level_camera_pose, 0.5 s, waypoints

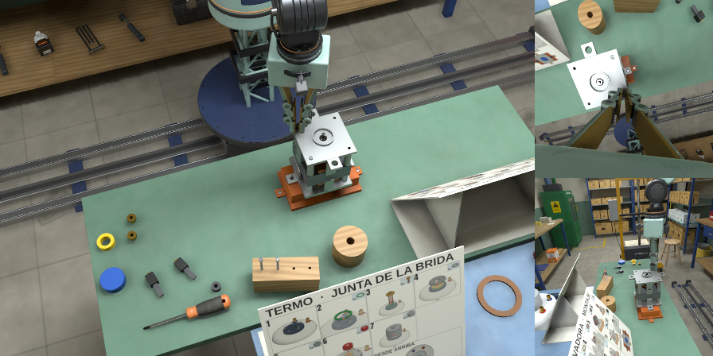R 39 1065 823, 0 100 0, -99 0 11, 8. Base. Camera 1286, -2 85 53, 100 3 0
R510766456500600500401500511008 B500500500

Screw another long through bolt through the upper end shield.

R510766456500600500435500576000
